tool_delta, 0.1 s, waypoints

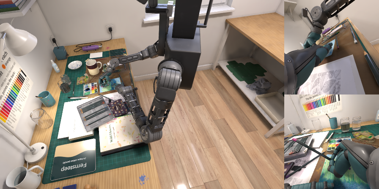R -349 908 902, 9 70 -70, -99 1 -12, 0, tips 18 37 105, 19 53 108, 7 45 63, -10 43 56. L -218 953 874, -14 97 21, 55 26 -80, 21, tips 55 -104 75, 24 -134 108, 5 -146 109, -15 -135 107. Base. Camera 1678, -3 75 67, 100 5 0

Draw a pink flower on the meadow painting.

R500498501500499500500t502515491i504485489r500500500 L501509509494500499485t500500500i500509507m500502502r500504503 B501500500
